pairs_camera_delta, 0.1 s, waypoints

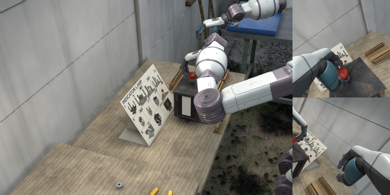R 352 -361 2098, -37 76 53, -93 -29 -22, 16, tips 22 40 153, 34 76 154, 9 77 154. L 259 -135 1879, 2 80 60, 91 23 -34, 42, tips 22 -26 153, 34 -89 155, 9 -88 154. Base. Camera 2029, -6 -82 -57

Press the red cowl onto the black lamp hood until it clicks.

R: position x=-1 y=+0 z=+1 rotation rx=+0.2 ry=+0.0 rz=-0.1 grip=+1 thumb thumb_x=+0 thumb_y=+0 thumb_z=+0 index index_x=+0 index_y=-1 index_z=+0 middle middle_x=+0 middle_y=+0 middle_z=+0 | L: position x=+1 y=+9 z=+6 rotation rx=-0.8 ry=+0.6 rz=+0.1 grip=-14 thumb thumb_x=+4 thumb_y=-38 thumb_z=-12 index index_x=-3 index_y=+22 index_z=-6 middle middle_x=-1 middle_y=+19 middle_z=-7 | base forward=+0 left=+0 turn_left=+0.0
